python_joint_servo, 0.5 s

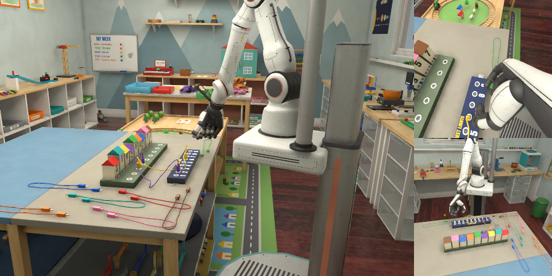R joints 20 17 143 16 -8 58, 492 -111 866, 36 44 -82, 20 -90 -39, 30, tips 23 31 156, 23 102 157, 9 62 105, -14 57 94, -30 55 85. Torso joints 576. Base. Camera -274 1303 1338, 43 -86 -28, -89 -45 2
arm.servo_j([0.356, 0.292, 2.501, 0.282, -0.141, 1.015])
arm.gripper.move(0.030)
arm.move_thumb(0.023, 0.031, 0.156)
arm.move_index(0.023, 0.102, 0.157)
arm.move_middle(0.009, 0.062, 0.105)
arm.move_ring(-0.014, 0.057, 0.094)
arm.move_little(-0.030, 0.055, 0.085)
torso.move(0.576)
base.move(0.000, 0.000, 0.000)

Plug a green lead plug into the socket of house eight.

arm.servo_j([0.553, 0.459, 2.484, -0.136, -0.486, 0.883])
arm.move_middle(0.009, 0.062, 0.106)
arm.move_ring(-0.014, 0.057, 0.093)
arm.move_little(-0.030, 0.056, 0.084)
